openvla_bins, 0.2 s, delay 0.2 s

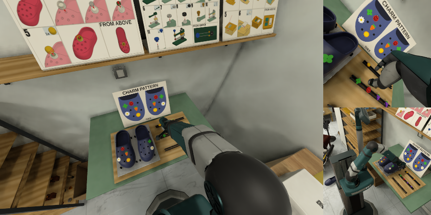R 17 145 741, 7 61 79, -35 -73 59, 19, tips 15 23 125, 15 71 126, 6 43 74. Base. Head 70 50. Camera 1618, 0 -64 -77

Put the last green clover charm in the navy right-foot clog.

128 145 149 128 128 128 55 128 128 128 128 128 128 128 128 128 128 128 128 128 128
